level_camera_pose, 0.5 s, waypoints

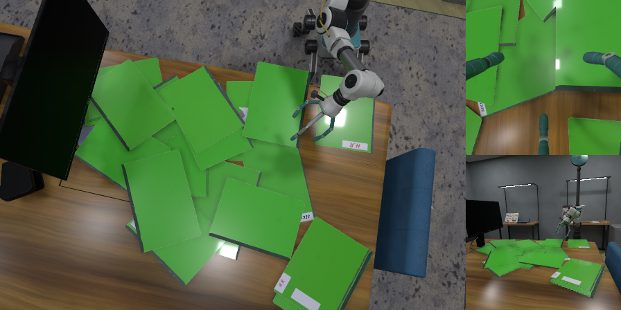R 274 1271 421, -49 82 -29, 58 55 60, 126, tips 0 -69 200, 60 35 199, -60 35 200. Base. Camera 1418, 1 97 25, 100 -1 0
R568818355451582471558555560126t500500500i500500500m500500500 B500500500

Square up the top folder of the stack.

R566818353451582472559555559127i500500501
